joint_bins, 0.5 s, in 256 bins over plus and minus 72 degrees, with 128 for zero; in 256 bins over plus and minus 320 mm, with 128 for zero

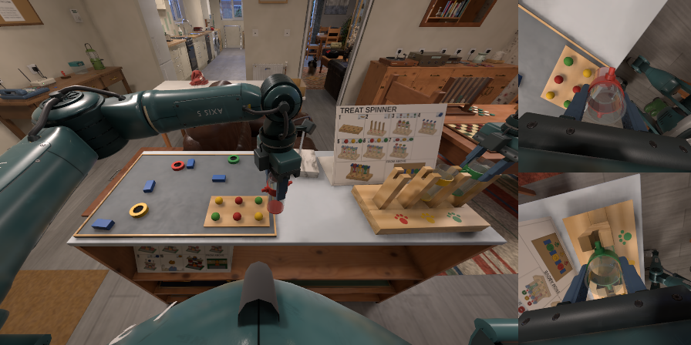R joints 108 63 -115 46 -78 90 -110, 477 -614 1023, 0 1 -100, -100 -2 0, 46. L joints 96 10 -86 95 -83 93 17, 398 -40 1041, -1 -3 -100, -93 -37 2, 46. Torso joints 414. Base. Camera 113 0 1348, 74 0 -67, 0 -100 0

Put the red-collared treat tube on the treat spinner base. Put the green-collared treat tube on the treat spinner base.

125 128 128 129 129 125 128 85 128 128 128 128 128 128 128 85 128 128 128 128
